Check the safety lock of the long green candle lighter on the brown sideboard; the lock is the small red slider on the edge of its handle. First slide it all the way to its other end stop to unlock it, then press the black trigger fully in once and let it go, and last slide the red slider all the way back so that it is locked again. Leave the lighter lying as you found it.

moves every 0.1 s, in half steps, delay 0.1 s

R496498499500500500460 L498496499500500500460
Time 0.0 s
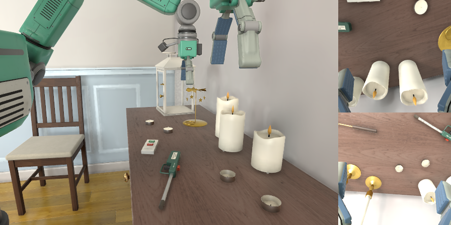C515 R523508334500600500492500600116e443440307 L515526441500600500492500600116e435440439

R497500503500502500460 L498496499500524500460
R494504510501504503460 L496498499500562500460
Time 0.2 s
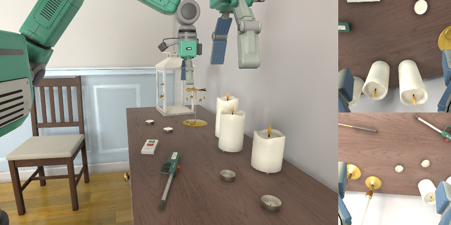C515 R523508334500600500493500600113e443440307 L515526441500600500498500600116e435440440

R488512525502506505460 L496498499500592500500
R483522543502506505460 L498498499500608500460
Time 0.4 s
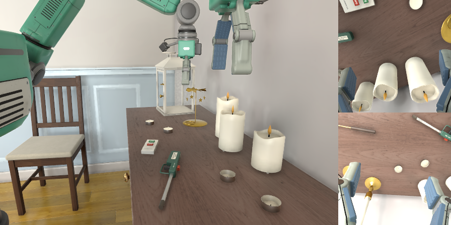C515 R522509337498600501495499600073e444440309 L515526441500600500529500596090e435441444

R480532559502506505464 L496500494496592499465
R475540570504506506500 L493504484493560497500
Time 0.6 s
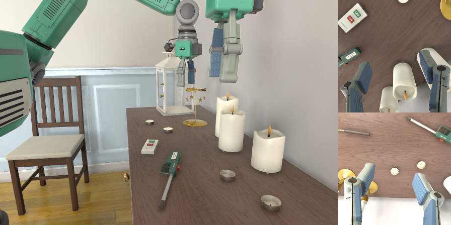C515 R521513343496600501497499600038e444441312 L515527441500600499561501579058e435442450

R473546571504508506500 L489512468489538496500
R473552569502508505500e522526528 L483520449488532493500
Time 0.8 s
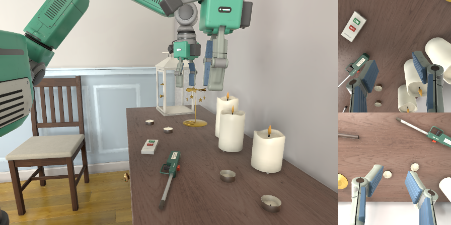C515 R518518350494600503500497600037e445443316 L514528438501600495572503570055e435442453

R475554565502506505500e527530519 L478530436485534494500
R476556562504506506500e530532518 L478536429485534494500
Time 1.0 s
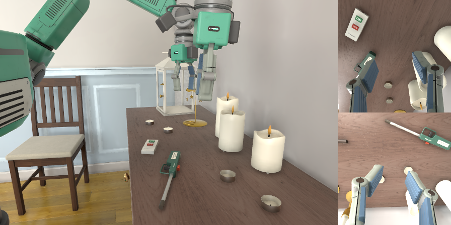C515 R516524358492600503502497600037e447446318 L512531432502599490580504560055e435442454

R478558558504508506500e533534515 L478542429485534494500
R478560556504508506500e535536514 L476544433485534494500
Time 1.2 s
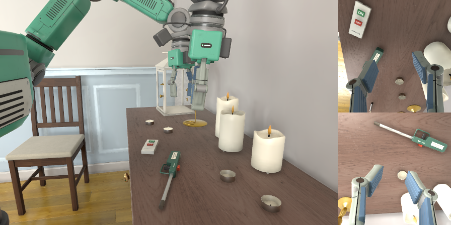C515 R514530364490599505505496600037e449449320 L510536425503599485587505550055e436444456

R481562550504508506500e539540509 L479548438485534494500
R481564549504506506500e539544511 L482548442485534494500
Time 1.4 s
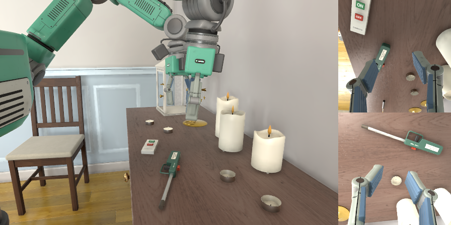C515 R512537370488599506508495600037e453452321 L508541419502598480592506538055e438446458

R483568545504506506500e539548509 L482552446485536494500
R484568541504508506500e535550514 L483554450485536494500
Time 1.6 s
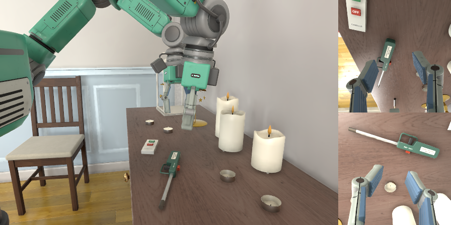C515 R510544375486599507510494599037e456456322 L506547413501597474596506526055e441449460

R486566535504508506500e536550512 L483554455485534494500
R487560529502506505500e536550505 L485554460485534494500
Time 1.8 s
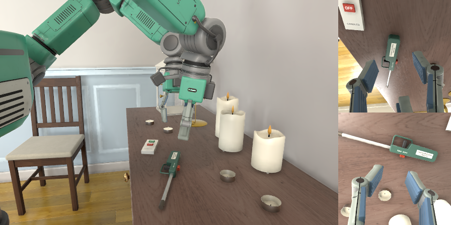C515 R509551379484598509513493599037e459461323 L505553409499595469599505513055e444454462

R490550522502506505500 L487548467485534494500
R492540516504508506500 L490542475485534494500
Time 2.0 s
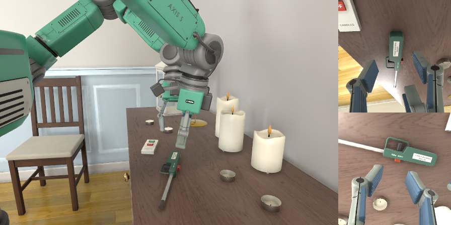C515 R508557381482598510515493599037e463465323 L503558405497593465600503501055e448459465

R494528510505508504500 L494528483487530495500
R493518506503504503500 L495518490489524496500
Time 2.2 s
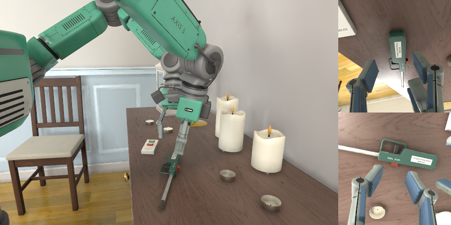C515 R508561383480597512518492598037e464467324 L503562403494592461599502489055e450464468

R496508500501502503500 L496506494493514497500
L495500496498506499500
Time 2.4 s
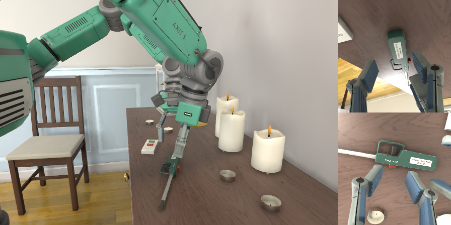C515 R507562383479597512519492598037e464469324 L503563403493590458599500483055e451467470

L497496497
hold
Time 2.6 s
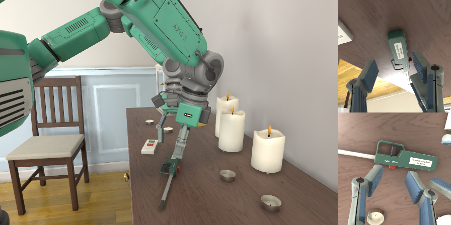C515 R507562383479597512519492598037e464469324 L503563403493591458598500482055e451467469

hold
hold
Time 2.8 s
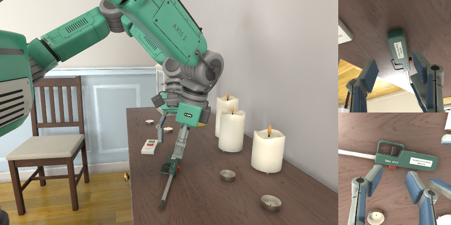C515 R507562383479597512519492598037e464469324 L503563403493591458598500483055e451467469

hold
R497494497 L495494496
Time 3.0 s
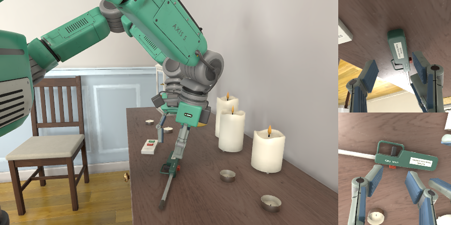C515 R507562383479597512519492598037e464469324 L503563403493591458598500483055e451467469

R495494496
hold
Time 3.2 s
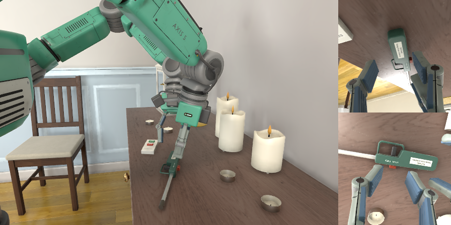C515 R507562383479597512519492598037e464468324 L502563402493591458598500483055e451466469

hold
hold
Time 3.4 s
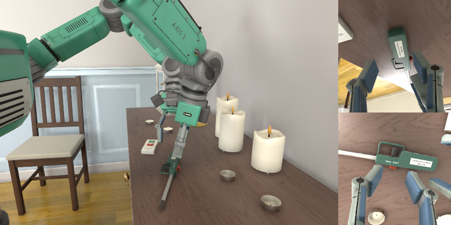C515 R507562383479597512519492598037e464468324 L502563402493591458598500483055e451466469

R505506498 L504512500
R510516495 L511526500
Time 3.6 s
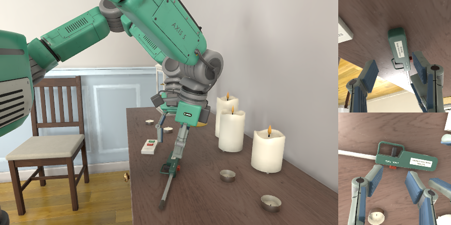C515 R507562383479597512519492598037e465469324 L503564402493591458598500483055e452467469

R511524494 L513540501
R509528493 L511544500
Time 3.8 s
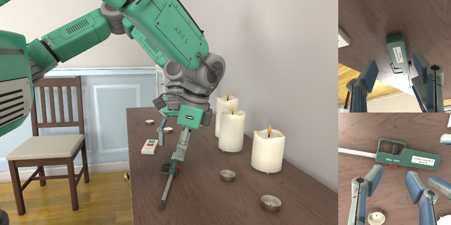C515 R509565383479597512519492598037e466471324 L504568403492591458598500483055e454470469

R502530494501498498500 L503536499
R498532495 L499522497501498498464
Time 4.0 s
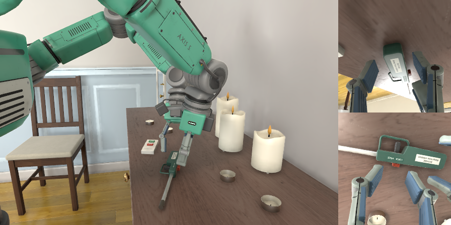C515 R510568382479597512519492598037e467473324 L505573403492591458598500482055e456473468

R496528494 L499510497
R496520494 L499502497500500500500
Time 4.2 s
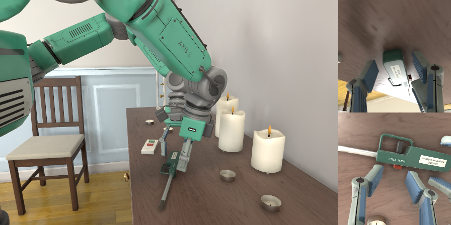C515 R509572382480597512518491598037e467474325 L505574403493591458599500483055e456473468

R497512497
R494508498 L496496499
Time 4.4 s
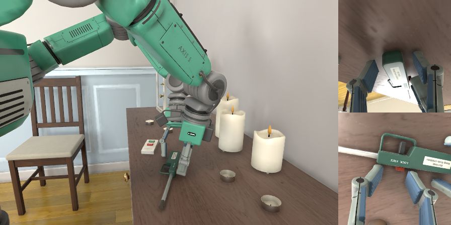C515 R509573382480597512519491598037e468475325 L505574403493591458599500483039e456473468

R496502494
R495498490
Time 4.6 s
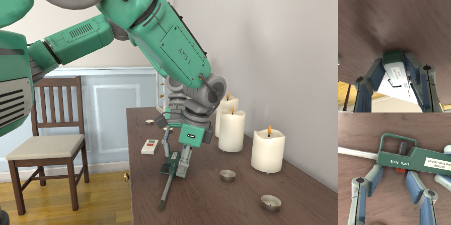C515 R509574382480597512518492598037e468475325 L505574403493591458599500483030e456473468

R497496486
R496496481
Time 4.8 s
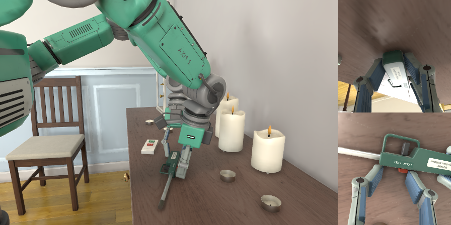C515 R509574380480597512519491598037e468475324 L505574403493591458599500483030e456473468

R495496479
R495496481
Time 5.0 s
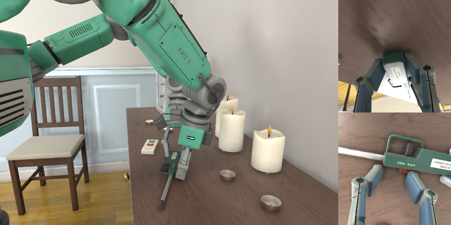C515 R509574379480597512519491598037e468474323 L505574403493591458599500483030e456473468

R496496488
hold
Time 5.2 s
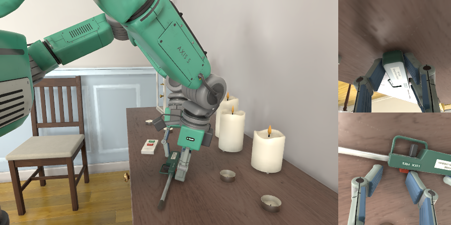C515 R508574378480597513519491598038e468473322 L505574402492591458598500483030e456473468

hold
R499488502502502501500 L499496502
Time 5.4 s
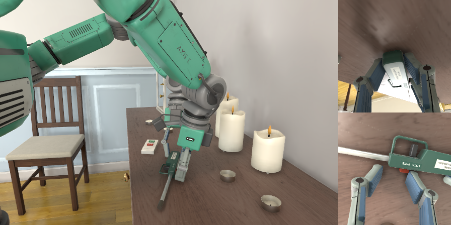C515 R508574378480597513519491598038e468473322 L505574402492590458598500483030e456473468

R502478507504502501500
R500468511510502506500
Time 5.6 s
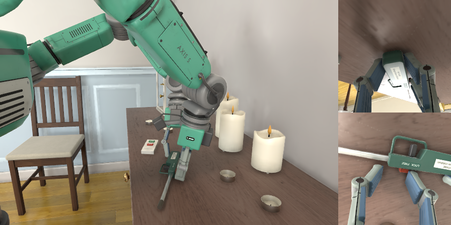C515 R509572378479597514520490598037e468472321 L505574403493591458599500483030e456473468

R496464511517504511500
R481466516524506516500
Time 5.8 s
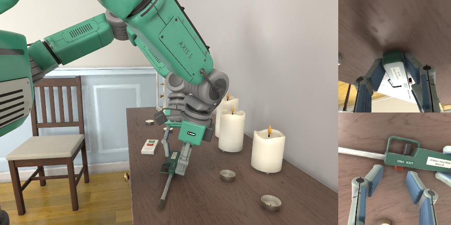C515 R509569380476595520521485597037e469472318 L505574403493591458599500483030e456473468

R465472523528508517500
R456484526528510517500
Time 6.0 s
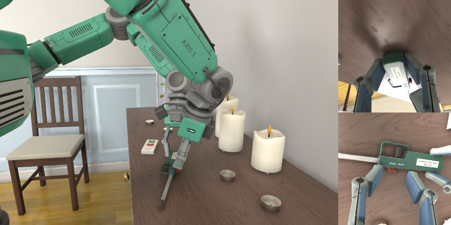C515 R505566382471591529525478594037e470472314 L505574403493591458599500483030e456473468

R459496523525510514500
R471510514517506511500
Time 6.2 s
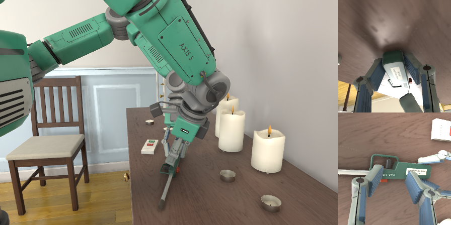C515 R501566385468587538530471591037e471472310 L505574403493591458599500483030e456473468

R482518508510502506500
R491522501
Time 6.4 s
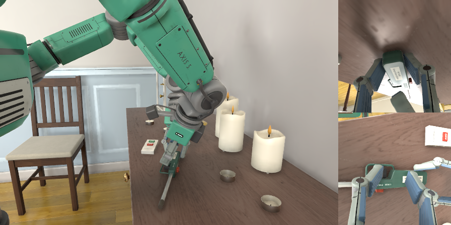C515 R499568386466584542531468589037e473475308 L505574403493591458599500483030e456473468

R496518500
R498510506
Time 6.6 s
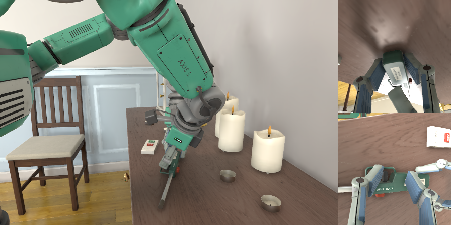C515 R499570386466584542531468589037e474476308 L505574403493591458599500483030e456473468

R501502513
R503498520
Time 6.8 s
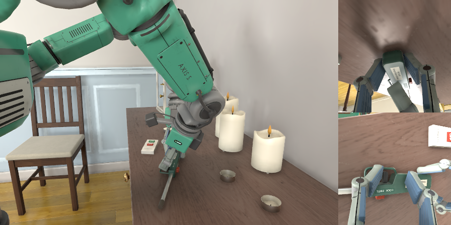C515 R499571388466584542531468589038e474477309 L505574403493591459599500483030e456473468

R503496527
R502496533
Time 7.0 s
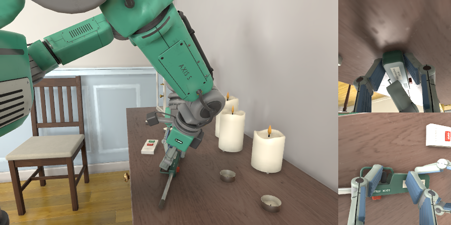C515 R500571390466584542531468590039e474478312 L505574403493591459599500483030e456473468

R503496536
R503498527
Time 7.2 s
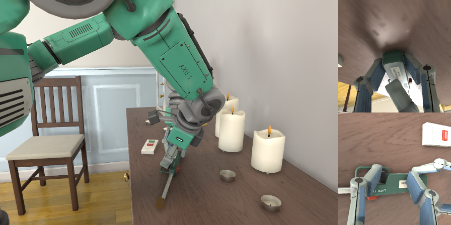C515 R500571392465584541531469590042e473479314 L505574405493591459598500483031e456473469

R501498520
hold
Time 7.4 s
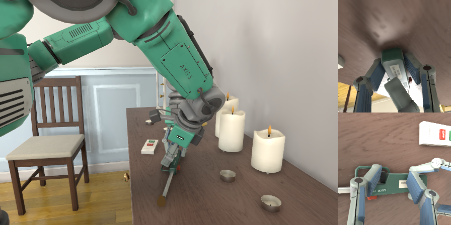C515 R501571393465585540531470590041e473479315 L505574405493591460598500483031e456473468

hold
R496496494505502498506 L495496481
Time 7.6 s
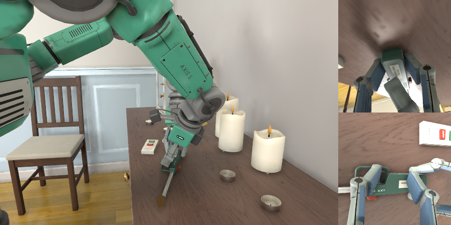C515 R501571393465585540531470590041e473479315 L505574405493591460598500483030e456473468

R492496476 L493496478
R492496465 L494496476
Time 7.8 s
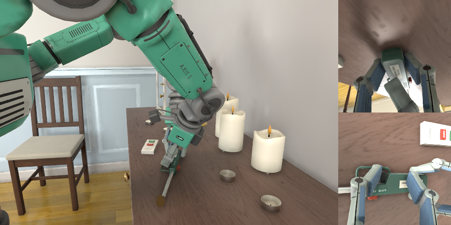C515 R500571391466584541532469590039e473478312 L505574404493591459598500483030e456473468

R493494467e508500469 L495496481
R493486478
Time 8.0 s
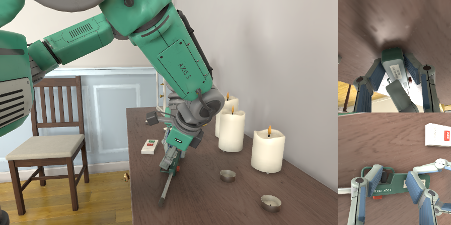C515 R499571387466584542532468589038e474477309 L505574402493591459599500483030e456473467

R496478488
R503470493496498499500
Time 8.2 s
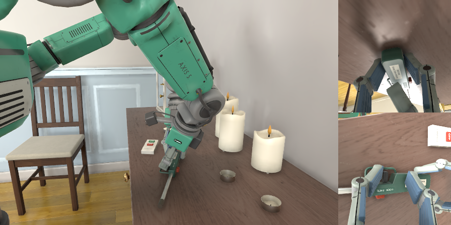C515 R499569386466584543532467589037e473475307 L505574401493591458599500483030e456473467

R512472492493496495500
R526482489487494491500
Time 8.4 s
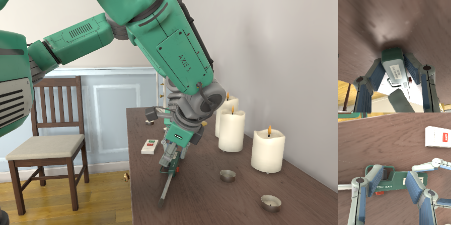C515 R500566385467585540530469590037e472473308 L505574401493591458599500483030e456473467

R537496487482494486500
R540506485481496482500
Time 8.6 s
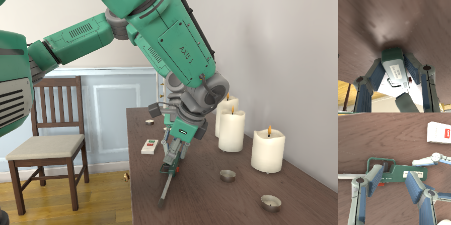C515 R504566384470589534527474593037e471473312 L505574401493591458599500483030e456473467

R537514487487496478500
R523520490490498481500
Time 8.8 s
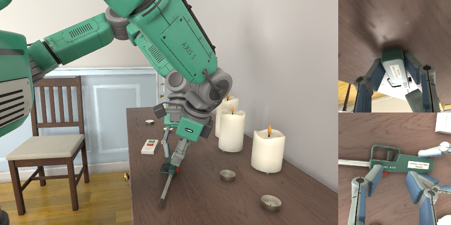C515 R508567383476593529524477594037e470472315 L505574402493591458599500483030e456473467

R507524492491498486500
R497524497
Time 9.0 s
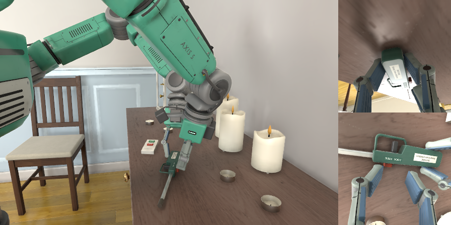C515 R510570382481595526522479595037e469472317 L505574401493591458599500483030e456473467

R496520499
R497512501
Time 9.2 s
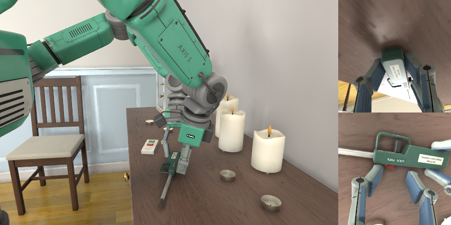C515 R509573383482595525521479595037e469473318 L505574402493591458599500483030e456473467

R500502506
R499496513
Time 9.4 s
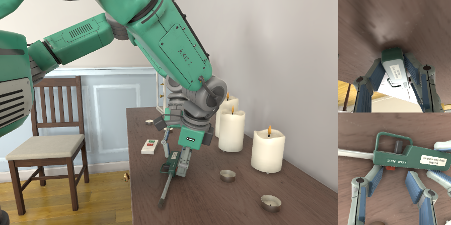C515 R510573383482595525521479595037e469474319 L505574401493591458599500483030e456473467

R498496516
R498498516
